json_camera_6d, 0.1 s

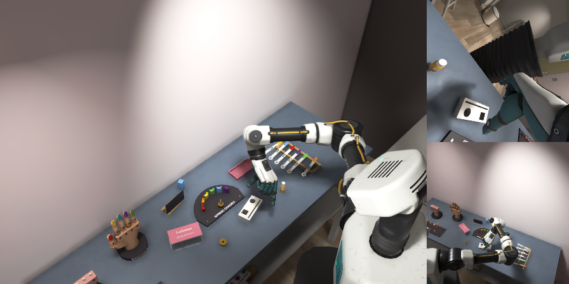R 175 191 1435, -26 85 45, 70 49 -52, 72, tips 15 -12 123, 16 106 124, 6 44 74, -10 40 66, -21 39 59. Base. Camera 1262, -4 -71 -71
{"arm": {"position": [0.175, 0.191, 1.435], "rotation": [0.668, -0.179, 0.723, 0.698, 0.487, -0.524], "gripper": 0.072, "thumb": [0.015, -0.012, 0.123], "index": [0.016, 0.106, 0.124], "middle": [0.006, 0.044, 0.074], "ring": [-0.010, 0.040, 0.066], "little": [-0.021, 0.039, 0.059]}, "base": [0.000, 0.000, 0.000]}

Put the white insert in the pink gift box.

{"arm": {"position": [0.174, 0.191, 1.434], "rotation": [0.669, -0.180, 0.722, 0.698, 0.487, -0.525], "gripper": 0.071, "thumb": [0.015, -0.012, 0.123], "index": [0.016, 0.106, 0.124], "middle": [0.006, 0.044, 0.075], "ring": [-0.010, 0.040, 0.066], "little": [-0.022, 0.039, 0.060]}, "base": [-0.020, -0.026, 0.068]}
